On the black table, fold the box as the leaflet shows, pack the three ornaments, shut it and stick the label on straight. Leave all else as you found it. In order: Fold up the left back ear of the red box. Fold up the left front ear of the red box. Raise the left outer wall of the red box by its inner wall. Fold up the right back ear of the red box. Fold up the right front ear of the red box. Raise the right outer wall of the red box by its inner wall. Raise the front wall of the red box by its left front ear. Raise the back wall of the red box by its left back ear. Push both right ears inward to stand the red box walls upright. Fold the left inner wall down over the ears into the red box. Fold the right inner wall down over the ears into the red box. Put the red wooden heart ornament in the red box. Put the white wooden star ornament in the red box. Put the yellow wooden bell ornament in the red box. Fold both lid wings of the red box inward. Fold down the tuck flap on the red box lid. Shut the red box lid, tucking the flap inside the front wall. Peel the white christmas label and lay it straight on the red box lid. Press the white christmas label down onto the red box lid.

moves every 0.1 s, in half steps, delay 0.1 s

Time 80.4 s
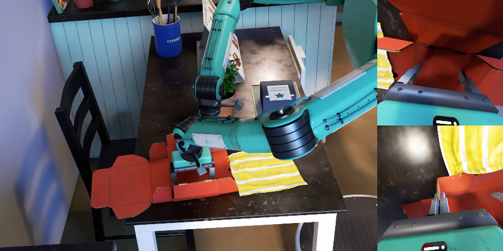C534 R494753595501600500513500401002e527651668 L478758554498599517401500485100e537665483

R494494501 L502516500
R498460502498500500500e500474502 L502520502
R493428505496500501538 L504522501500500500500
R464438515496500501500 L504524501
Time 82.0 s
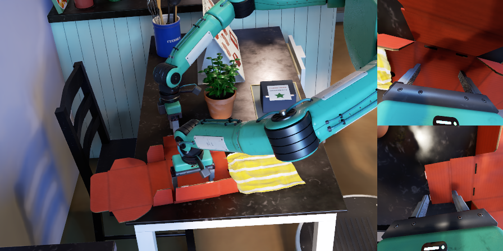C534 R463752617502600494520494402060e528660675 L477760553496599517402500478099e538667482

R517524508498508500500
R530546514498512500500
R524546511498510500500
R508530501
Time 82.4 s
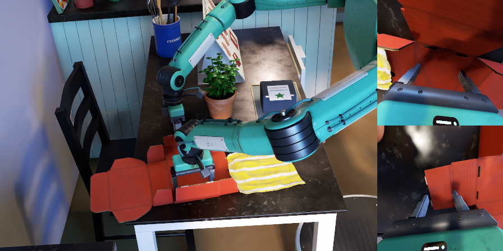C534 R467759619501600493514493401060e529663678 L477760553496599517402500478099e538667482

R503514490e497506482
R504512483e497506480
R503504481
R504492483
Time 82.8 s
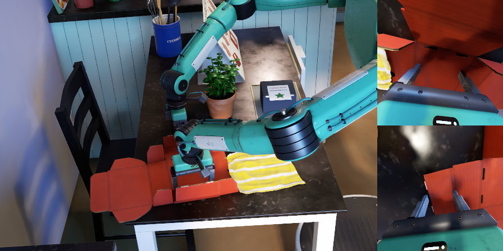C534 R468760618500600494513494401063e528662676 L477760553496599517402500478099e538667483

R504476485
R503462481
R506450469
R507446451494500499500
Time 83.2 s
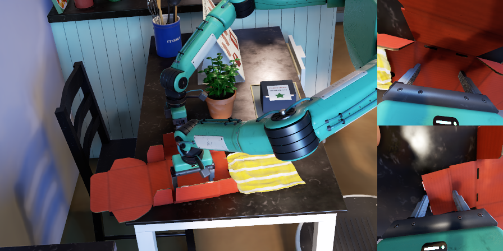C534 R468756617501600494513494401063e528660677 L477760553496599516402500478099e538666482

R512450426488498498500e494482475
R513460417481498497506e497490476
R506476471475498497500
R494488545471500496510
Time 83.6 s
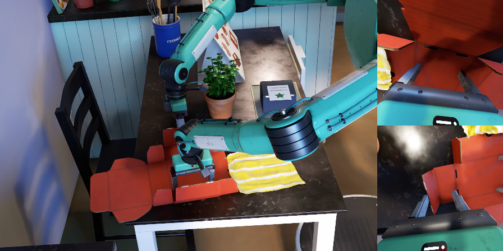C534 R470744605502599488513488402060e527654674 L477760553496599516402500478099e538667483

R489496578469500494500
R490506570471500496490
R495508537484500498500
R499502510
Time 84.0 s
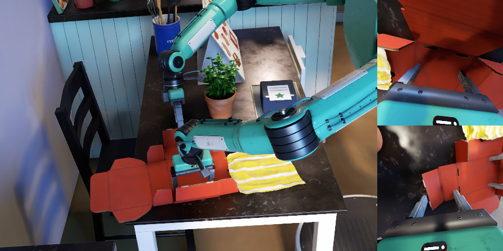C534 R468743617504595468513468406060e532660691 L477760553496599516402500478099e538666482

hold
R500500500
hold
hold
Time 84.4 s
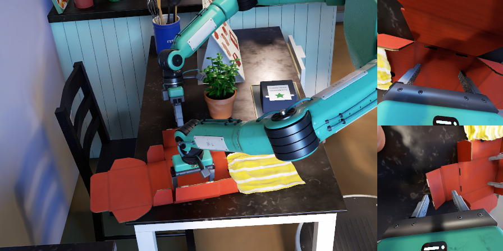C534 R468744618504594466512466407060e532661693 L477760553496599517402500478099e538666483

hold
Re497496494
Re494480489
Re489460477
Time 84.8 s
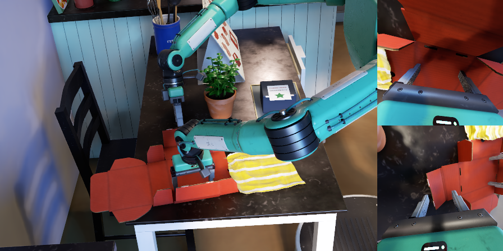C534 R468744618504594466512466407060e532661693 L477760553496599517402500478099e538666482

Re488452473
Re490456471 Le499516506
R500500500500500498500e494460471
Re493462467
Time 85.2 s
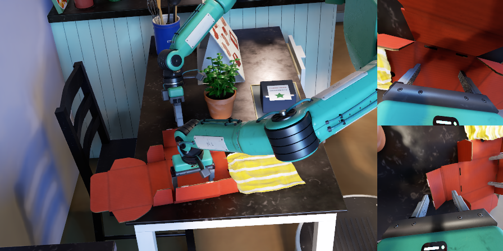C534 R468744618505594466512466407060e530648687 L477760553496599517402500478099e538667482

R500500502e493466467
Re497480480
hold
hold
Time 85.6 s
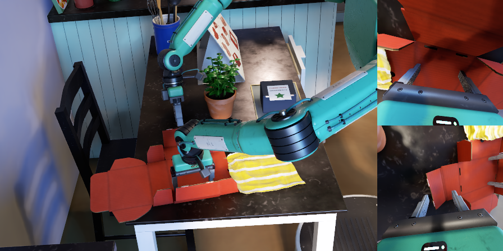C534 R468744618505594466512466407060e529643683 L477760553496599517402500478099e538667482

R500534502488500498500e503558524
R502562500477498497500e508604539 Le499514506
R505558481475500497500e508606527
R505530453482500499510e506580503
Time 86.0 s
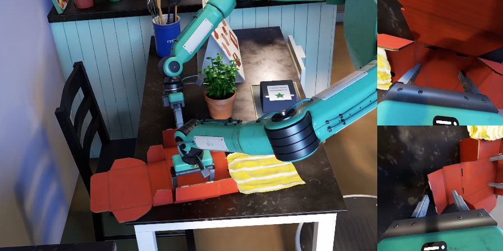C534 R468753617507589454512454412060e531659688 L477760553496599516402500478099e538666482

R509516434496500501500
R510508430510500501500
R509484446516500502500
R506464471516500502500
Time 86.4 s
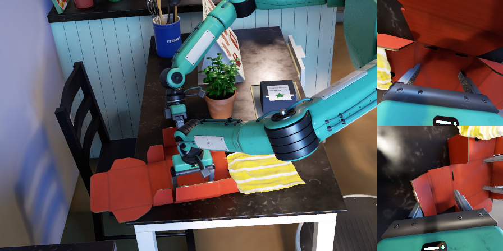C534 R470754603506590458512457410070e529661680 L477760553496599517402500478099e538666482

R503450477514500502500
R505446467512500502500e492446461 Le499514506
R507450451512500502500e492450447
R508462440512500502500e493466436
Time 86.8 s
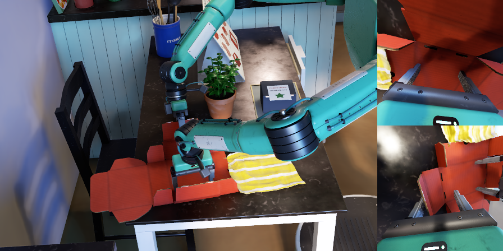C534 R471744598505594466513466407070e528651675 L477760553496599516402500478099e538666482

R509476432510500503500e494480428
R510490428508500501500e497504436
R510506428508500501500e497528436
R508512442508500501500
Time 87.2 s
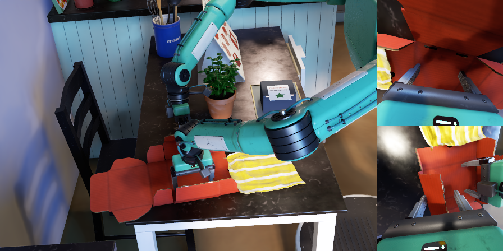C534 R473739583504597475513474404070e527646661 L477760553496599517402500478099e538666483

R502484488514500502500
R497448533519500503500 L504516501
R493424548519500503500 L506476501
R495424539516500502500e508440501 L508438501e504466485
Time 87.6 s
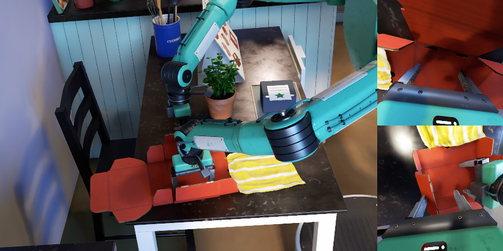C534 R472731584502599488513488402070e527639655 L478759552497599517402501478100e538666482

R501448520510500501500 L504440501
R505478507 L506472499
hold
hold
